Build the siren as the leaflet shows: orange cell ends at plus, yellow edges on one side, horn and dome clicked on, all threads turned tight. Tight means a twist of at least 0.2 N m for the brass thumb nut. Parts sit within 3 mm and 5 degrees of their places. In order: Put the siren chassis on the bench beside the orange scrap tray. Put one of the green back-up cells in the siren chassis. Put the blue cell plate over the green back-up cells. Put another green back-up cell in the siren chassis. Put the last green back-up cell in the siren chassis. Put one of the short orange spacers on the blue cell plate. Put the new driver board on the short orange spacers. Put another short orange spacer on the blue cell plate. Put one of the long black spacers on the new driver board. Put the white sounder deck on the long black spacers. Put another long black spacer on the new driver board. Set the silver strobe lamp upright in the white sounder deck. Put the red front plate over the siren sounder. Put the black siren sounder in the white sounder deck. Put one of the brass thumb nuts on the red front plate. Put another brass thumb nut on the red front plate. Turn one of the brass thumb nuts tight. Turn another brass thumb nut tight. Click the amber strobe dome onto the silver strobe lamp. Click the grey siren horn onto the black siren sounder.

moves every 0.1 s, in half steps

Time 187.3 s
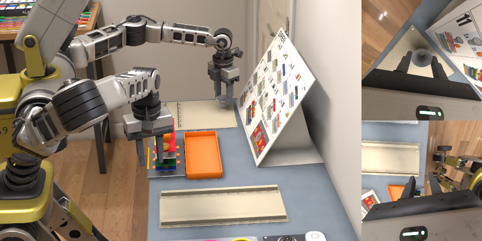C528 R474696558500600500405500470034e450623492 L527726700500600500558500418049e456662705

L498498496
L487478479
L475458459
L457452432500498500500
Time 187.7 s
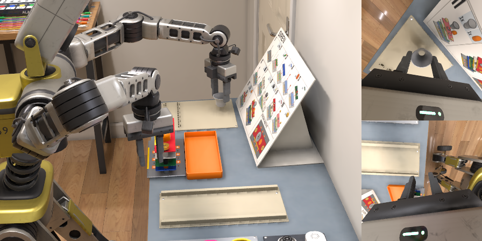C528 R474696558500600500405500470034e450623492 L523720694500600500558500418049e453660707

L444456411499496502500e472468520
L438460402499496502500
L437462401499496502500
L435462400499496502500
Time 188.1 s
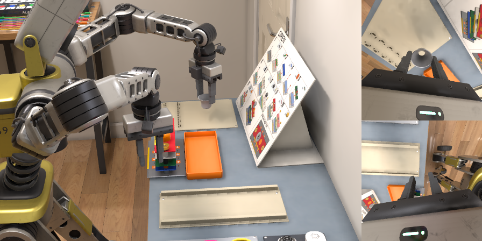C528 R474696558500600500405500470034e450623492 L510712674500600500560500420049e448654710

L437460401499494502500
L438460399
L436462398499496502500
L438464399499496502500e520468475
